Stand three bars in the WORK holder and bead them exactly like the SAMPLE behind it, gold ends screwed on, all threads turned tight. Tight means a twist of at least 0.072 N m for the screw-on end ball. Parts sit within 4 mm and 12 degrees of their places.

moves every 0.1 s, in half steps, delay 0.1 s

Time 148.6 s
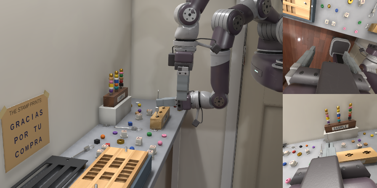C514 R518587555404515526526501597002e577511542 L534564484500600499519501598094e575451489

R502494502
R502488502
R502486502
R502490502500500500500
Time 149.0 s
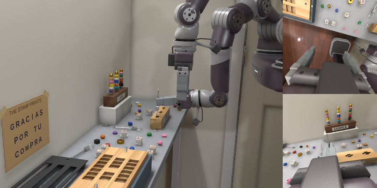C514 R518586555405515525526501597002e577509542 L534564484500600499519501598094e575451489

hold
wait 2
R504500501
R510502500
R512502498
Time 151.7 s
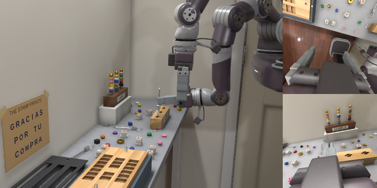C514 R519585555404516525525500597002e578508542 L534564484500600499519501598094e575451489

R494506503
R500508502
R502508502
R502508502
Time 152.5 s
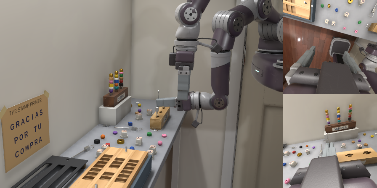C514 R518587555404513525526500597002e577512542 L534564484500600499519501598094e575451489

hold
hold
hold
hold
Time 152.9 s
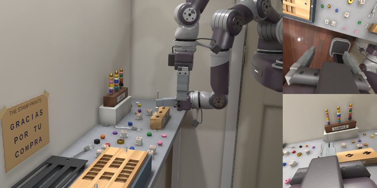C514 R518587555404514525526500597002e577511542 L534564484500600499519501598094e575451489

R502494502500498498500
R502488502
R502486502
R502490502
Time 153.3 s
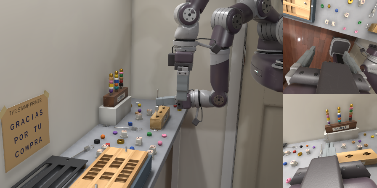C514 R518586555404515524525500597002e577509543 L534564484500600499519501598094e575451489

hold
hold
R502498502
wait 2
R504500501498500498500
R506502499
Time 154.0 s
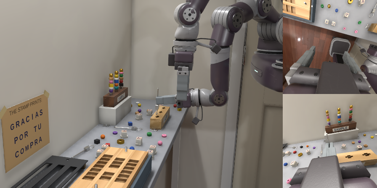C514 R518585555404515525525500597002e577508542 L534564484500600499519501598094e575451489

R504502499500500498500
R504502501
hold
R502500502
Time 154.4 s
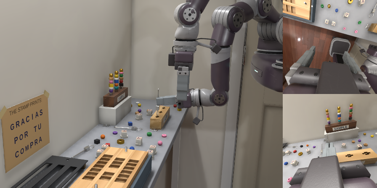C514 R518586555404517524525500597002e577508542 L534564484500600499519501598094e575451489

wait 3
R502500502
R500502502
R500504502
R502508502
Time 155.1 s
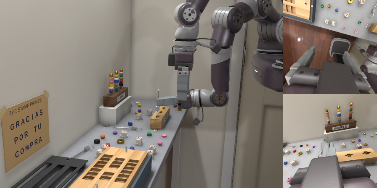C514 R518587555404517524525500597002e577509542 L534564484500600499519501598094e575451489

R502510502
R502510502500500498500
R502508502
R502508502
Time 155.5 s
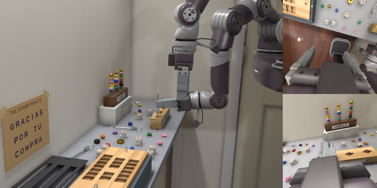C514 R518589555405517524525500597002e577511542 L534564484500600499519501598094e575451489

R502510502
R502510500
R502510502
R502508502
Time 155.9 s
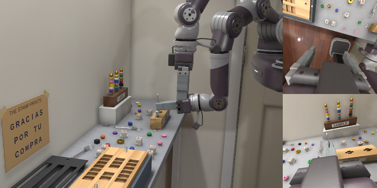C514 R518592555405518525525500597002e577514542 L534564484500600499519501598094e575451489

R502508502
R502510502
R502508502
R502504502
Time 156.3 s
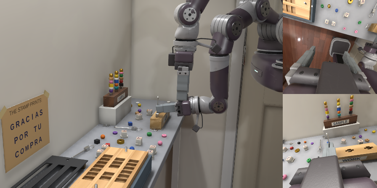C514 R518594555405518525525500597002e577516542 L534564484500600499519501598094e575451489

hold
hold
R502498500500500500516
hold
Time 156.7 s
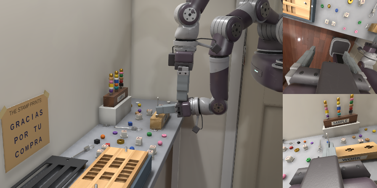C514 R518595555405517524525500597013e577516542 L534564484500600499519501598094e575451489

R502498502
hold
R504496501
R514484498
R522470499500500500508
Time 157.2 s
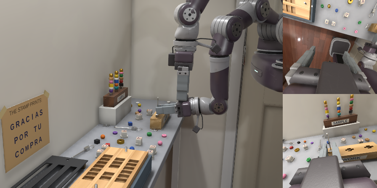C514 R519593554405518524525500597018e577515541 L534564484500600499519501598094e575451489

R519454507499502496500
R515440520498502490500
R521438543499504480500
R530442566499506470500
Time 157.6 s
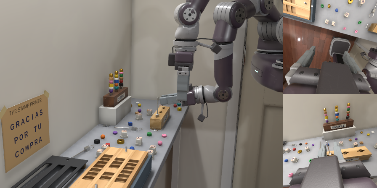C514 R523584557406523525525499597026e578505542 L534564484500600499519501598094e575451489

R536454577499508466500
R541466579496508464500
R541474579494506464500
R541478579494506464500
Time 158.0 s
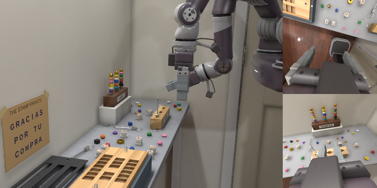C514 R532574575418550528529493596026e580477559 L534564484500600499519501598094e575451489

R543484580494504462500
R543486582490502463500
R545488582488502463500
R545492582487502466500
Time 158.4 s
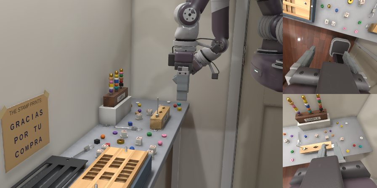C514 R541571593436572525528492596026e585461579 L534564484500600499519501598094e575451489

R547494584485500466500
R547496584485500466500
R547496580487500466500
R544498576489502465500
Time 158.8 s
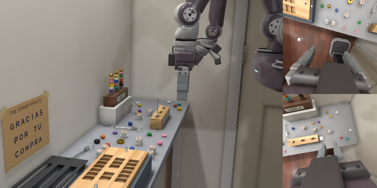C514 R549571609453587516526496596026e591454594 L534564484500600499519501598094e575451489

R544500574492502463500
R544502574494502462500
R544504572490502463500
R544506572487500466500
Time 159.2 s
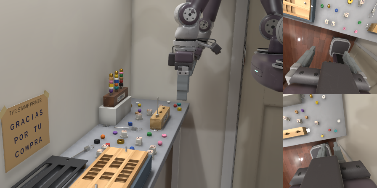C514 R558571624479597511526495597026e596451604 L534564484500600499519501598094e575451489

R536508563488500472500
R528510548491500479500
R519510529494500487500
R510508515497500492500
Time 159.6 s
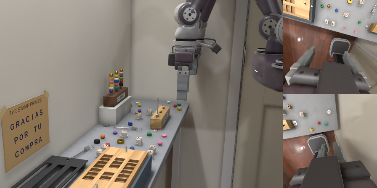C514 R565573636497600501525500597026e595455615 L534564485500600499519501598094e575451489

R507506505499500496500
R504504501
R502502500
hold
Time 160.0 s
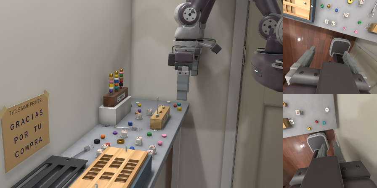C514 R566575637500600500525500597026e594457617 L534564484500600499519501598094e575451489

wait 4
R502498498
hold
hold
hold
B501502500
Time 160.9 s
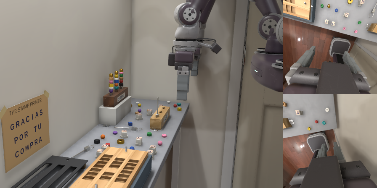C514 R566575637500600500525500597026e594457617 L534564484500600499519501598094e575451489

B503509500
B506518500
B509527500
B512536500
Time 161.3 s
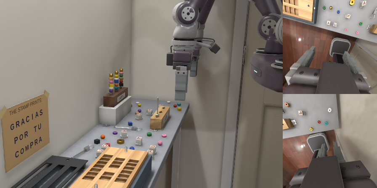C514 R564575633500600500525500597026e591457613 L531564480500600499519501598094e573451486

B514543500
B517549500
B519554501
B520559501
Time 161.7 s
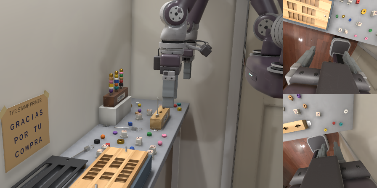C514 R553575614500600500525500597026e582457596 L521564461500600499519501598094e564451468

B520562500
B521563500
B522564500
B522564501
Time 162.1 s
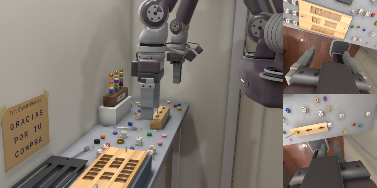C514 R539575588500600500525500597026e568457571 L507564435500600499518501598094e550451444

B520562501
B519558500
B518553500
B516548500
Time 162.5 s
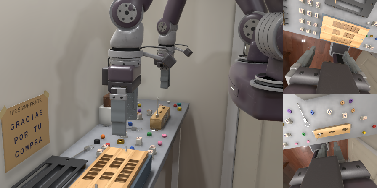C514 R523574560500600501525500597026e551457541 L492564408500600499518501598094e533451413

B514541500
B512534500
B509526500
B506517500
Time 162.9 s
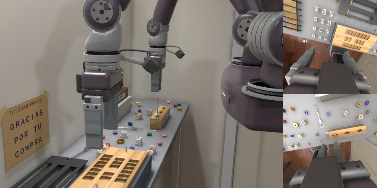C514 R515574546500600501525500597026e543457526 L483564393500600499518500598094e525451399

B503508500
hold
hold
hold
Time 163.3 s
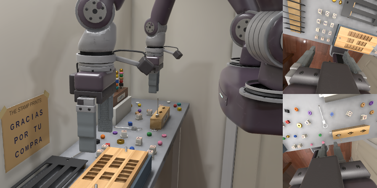C514 R514575545500600500525500597026e542457524 L483564392500600499518501598094e524451397

hold
hold
hold
hold
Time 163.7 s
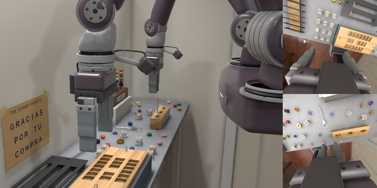C514 R514575545500600500525500597026e542457525 L482564392500600499518501598094e524451397

hold
R484504500500498498492
R460512500499496496500
R435530500499492492500
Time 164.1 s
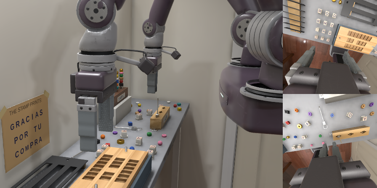C514 R511575545501600500524500597018e541457525 L483564392500600499518501598094e524451397

R421548502498490490500
R425566501497490492500
R439574501497492496500
R464570502500494498500
